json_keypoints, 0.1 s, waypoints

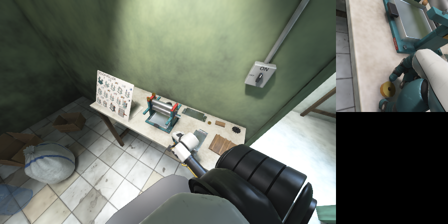R 328 -294 17, 0 0 -100, 98 -18 0, 22, tips 15 21 124, 15 72 125, 7 44 74, -10 40 66, -22 40 59. Base. Head -34 47. Camera 55 -49 720, 57 -38 -73, -56 -83 0
{"arm": {"points": [327.2, -293.7, 137.2, 307.0, -289.7, 17.1, 348.0, -297.3, 17.2], "thumb": [15.0, 21.2, 124.4], "index": [15.2, 72.2, 125.2], "middle": [6.5, 43.6, 74.4], "ring": [-9.8, 40.0, 66.1], "little": [-21.8, 39.5, 59.1]}, "base": [0.0, 0.0, 0.000], "head": [-0.594, 0.820]}

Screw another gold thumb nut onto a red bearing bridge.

{"arm": {"points": [327.7, -293.3, 138.0, 312.8, -290.4, 18.0, 343.1, -296.0, 18.0], "thumb": [15.1, 29.6, 124.4], "index": [15.3, 65.6, 125.3], "middle": [6.5, 43.6, 74.5], "ring": [-9.8, 39.9, 66.1], "little": [-20.7, 39.5, 57.4]}, "base": [-0.5, 0.2, -0.001], "head": [-0.592, 0.819]}
